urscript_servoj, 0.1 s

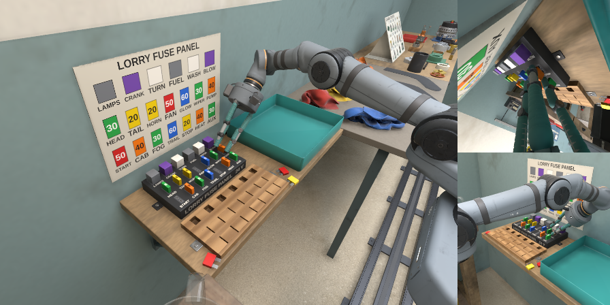R joints 30 -18 74 37 12 100 -54, 700 24 68, -1 69 -72, 2 -72 -69, 34. Torso joints 727. Base. Camera 265 519 542, 50 -62 -61, -76 -65 3
servoj([0.5176, -0.3162, 1.2898, 0.6399, 0.2106, 1.7472, -0.9471])
rq_move(187)
set_torso([0.727])
set_base([0.000, 0.000, 0.0000])

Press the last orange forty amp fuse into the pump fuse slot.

servoj([0.5154, -0.3135, 1.3003, 0.6380, 0.2144, 1.7396, -0.9490])
rq_move(204)
